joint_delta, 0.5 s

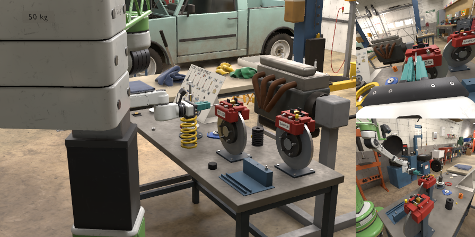R joints -60 55 114 123 34 -13 98, 763 -252 1034, 54 -84 0, -84 -54 0, 10. Torso joints 538. Base. Camera -1291 -351 1665, 94 11 -32, 11 -99 -2

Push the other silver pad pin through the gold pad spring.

R605492446439491472491490 B500500500
